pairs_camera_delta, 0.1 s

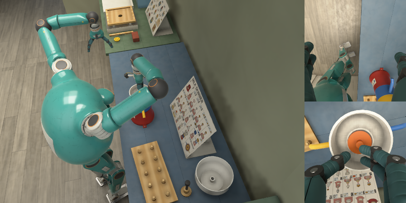R -72 -74 1581, 3 62 78, -4 -78 62, 15, tips 0 -17 146, 12 15 146, -12 16 147. L -353 -364 1789, 4 63 78, 99 -15 7, 126, tips 0 78 143, 12 -78 145, -12 -78 145. Base. Camera 1470, -4 -63 -78

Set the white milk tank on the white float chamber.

R: position x=+32 y=+23 z=-32 rotation rx=-0.1 ry=-0.1 rz=+0.0 grip=+19 thumb thumb_x=+0 thumb_y=-9 thumb_z=-1 index index_x=+0 index_y=+10 index_z=+0 middle middle_x=+0 middle_y=+8 middle_z=-1 | L: position x=+0 y=+0 z=+0 grip=-1 thumb thumb_x=+0 thumb_y=+0 thumb_z=+1 index index_x=+0 index_y=+1 index_z=+0 middle middle_x=+0 middle_y=+1 middle_z=+0
